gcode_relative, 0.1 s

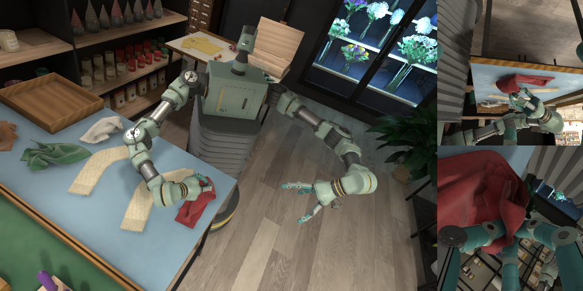R 452 -125 71, -55 71 -43, -26 34 90, 6, tips 0 -12 145, 9 6 144, -8 5 144. L 564 208 147, -22 -57 -79, 95 6 -30, 142, tips 0 82 147, 71 -41 146, -71 -41 147. Base. Camera 1064 -312 857, -72 22 -66, 11 97 21

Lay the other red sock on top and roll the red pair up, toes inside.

T1 G91 G1 X2.2 Y-1.4 Z-0.1 A0.0 B0.0 C0.9 S0.0
